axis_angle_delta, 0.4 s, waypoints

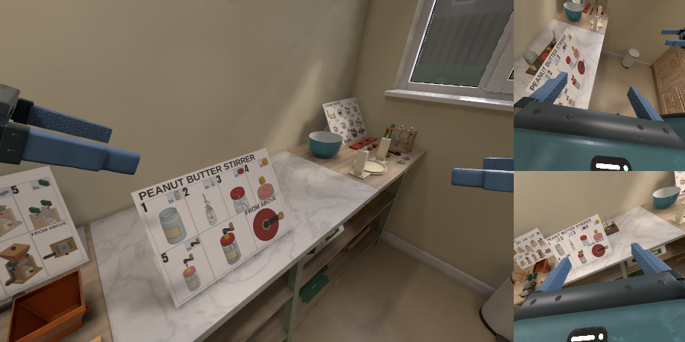R 410 -251 409, 71 62 -34, 62 -78 -12, 110. L 314 206 458, 65 -55 -52, -64 -77 2, 110. Base. Head 8 29. Camera 119 13 547, 87 12 -48, 14 -99 0

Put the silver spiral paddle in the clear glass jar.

right position: 0.0 0.0 0.0
left position: 0.0 0.0 0.0
base: 1.3 -5.3 7.8
